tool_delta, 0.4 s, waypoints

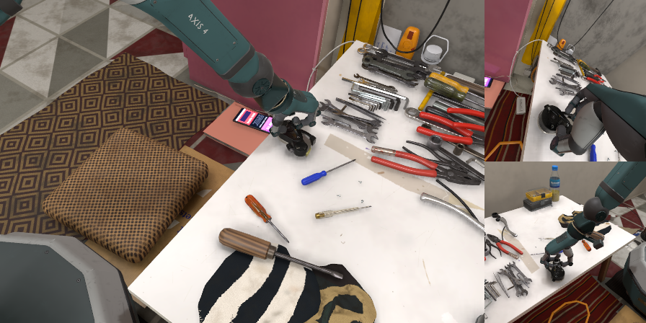R 107 650 634, -3 100 7, 92 0 39, 17, tips 17 23 106, 17 67 108, 6 43 74. Camera 1086, 0 76 64, 100 0 0

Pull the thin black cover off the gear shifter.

R485502499501492491496t500503500i500500499m500501500
